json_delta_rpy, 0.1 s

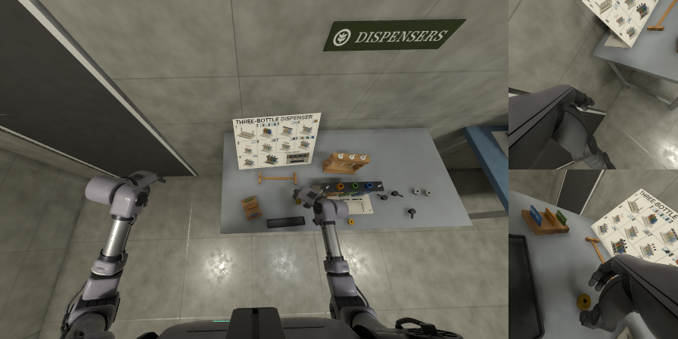R 373 -243 47, 0 0 -100, 76 64 0, 44, tips 15 17 124, 23 76 125, 5 76 125, -11 40 66, -27 38 60. L 394 404 240, -22 22 -95, -92 26 28, 96, tips 15 12 123, 26 -105 124, 5 -106 125, -16 -106 122, -40 -102 103. Base. Camera 216 -2 917, 36 -1 -93, -3 -100 0

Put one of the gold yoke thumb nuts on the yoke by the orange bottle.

{"right": {"position": {"x": 0.4, "y": 0.3, "z": -7.7}}}
